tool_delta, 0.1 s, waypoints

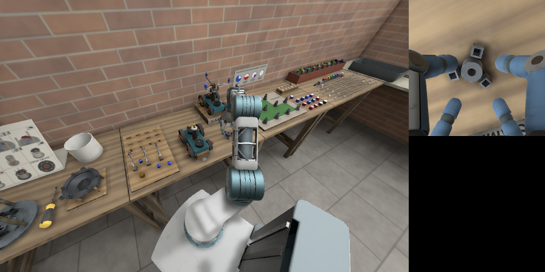R 162 651 685, 0 100 0, -75 0 66, 75, tips 0 -47 157, 47 0 158, 0 47 157, -46 0 157. Base. Head -54 46. Camera 1557, 0 72 69, 100 0 0

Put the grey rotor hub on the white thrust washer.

R500500534500500501501t500500500i500500499m500500500r500500500 B500500500 E502500
